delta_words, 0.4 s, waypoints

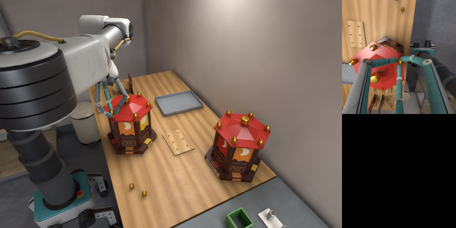R -211 459 581, 0 100 0, -100 0 2, 10, tips 0 -10 198, 11 6 200, -10 7 199. Camera 674, 1 63 78, 100 -1 0

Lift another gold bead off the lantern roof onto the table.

R right 1 up 3 near 2 close 3t500513495i475488489m520490492
